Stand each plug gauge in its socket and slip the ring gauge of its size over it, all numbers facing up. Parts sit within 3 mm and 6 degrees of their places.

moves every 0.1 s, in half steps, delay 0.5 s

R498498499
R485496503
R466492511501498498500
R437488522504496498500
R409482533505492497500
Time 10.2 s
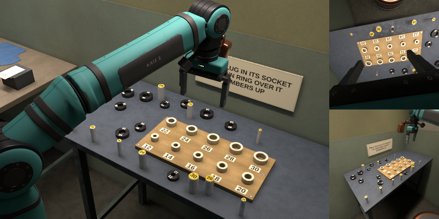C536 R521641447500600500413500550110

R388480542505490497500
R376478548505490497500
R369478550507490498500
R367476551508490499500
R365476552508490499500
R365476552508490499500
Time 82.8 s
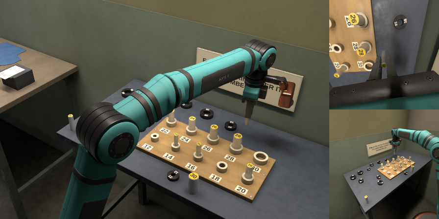C536 R565685489500600500539499592012

R362514498500496500500
R362522498500496500500
R363528497
R364532498502496501500
R364534498502496501500
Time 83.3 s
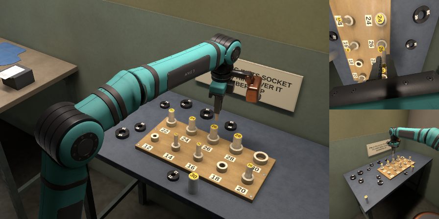C536 R535681489500600500536500593012

R372536499502496501500
R386538497500496500500
R410540498
R438536498499498502500
R464526497
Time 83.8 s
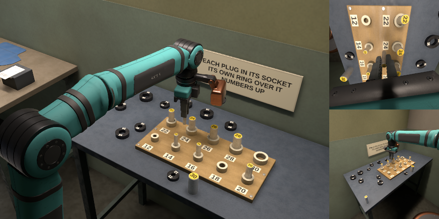C536 R507687489501600500534500594012

hold
R494504498
hold
hold
hold
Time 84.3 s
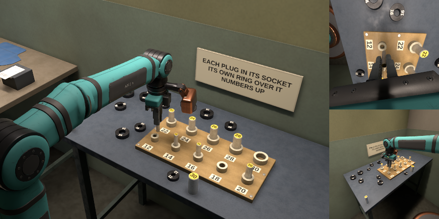C536 R487695489501600500532500595012

hold
hold
R501498498
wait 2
R500502497
R498506499
R498512499
R498516499
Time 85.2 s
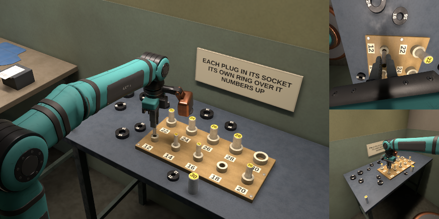C536 R486696489500600500532500595012

R498520499
R500522497
R498522499
R500522497
R498518499
R498512499
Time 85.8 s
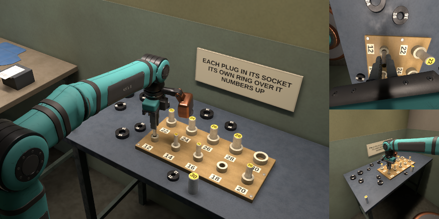C536 R486699489500600500532500595012

R500506500
hold
hold
R500502497500500500514
hold
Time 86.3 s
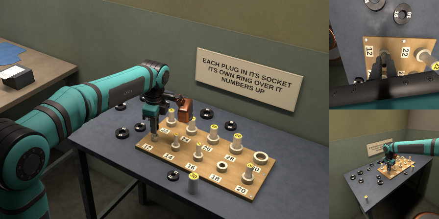C536 R486704489500600500532500595012

hold
R498498499
hold
hold
R498484499
R498466499
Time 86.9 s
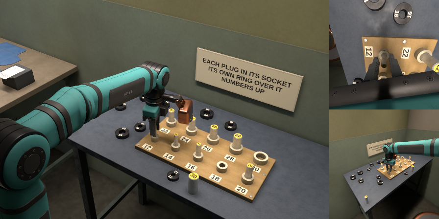C536 R486705489500600500532500595026

R496444499501498498500
R489432501501496498500
R468436505500490500500
R446446511500482500500
R417468519500472500500
R393484526500464500511
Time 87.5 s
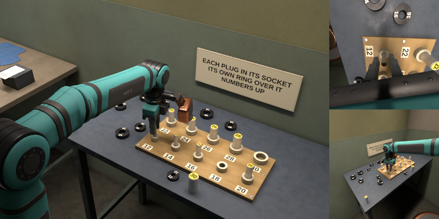C536 R486701489500600500531500595026

R378496529500460500500
R371502531502456501500
R370506530502456501500
R369508532500456503500
R369508532499456502500
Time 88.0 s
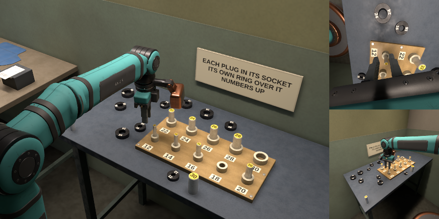C536 R474691492501600500518500598037

R369508532499456502500
R369508532502456501500
R369506532502456501500
R369506532502456501500
R371508531500456503500
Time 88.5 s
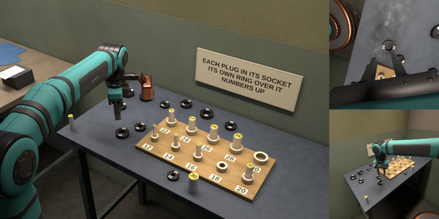C536 R447692499501600500487500599037

R382512527500460503500
R399518522500466503500
R426522516502474501500
R451522510502484501500
R476514504
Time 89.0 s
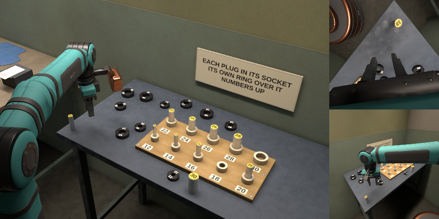C536 R420694506501600500456500590037

hold
hold
hold
R500514497
R500530497
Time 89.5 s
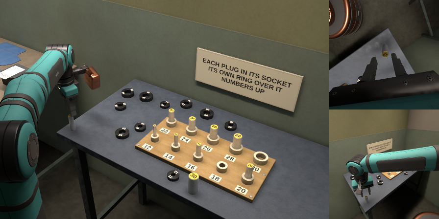C536 R405698510501600500441500581037

R500546497
R501550496500498500495
R502542497
R502528497500500500495
hold
hold
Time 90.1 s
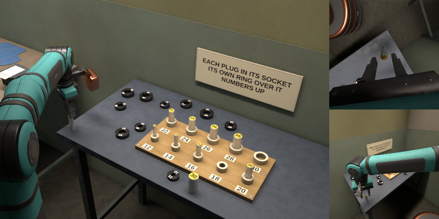C536 R405702510500600500441500581037

R500498497
R500498497500500500495
hold
R500496497500500500495
hold
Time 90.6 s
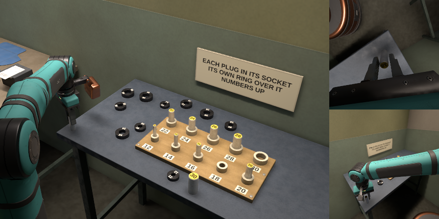C536 R405709510500600500441500581027

R501496498500500500495
hold
hold
hold
hold
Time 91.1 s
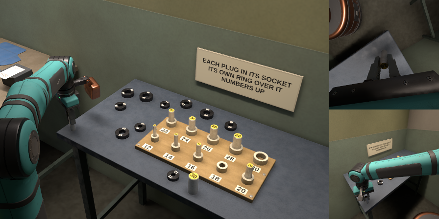C536 R405709510500600500441500581019

hold
hold
R501496496
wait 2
R502478497
R505460497
R515428491
R525408487500498500500
R544396479
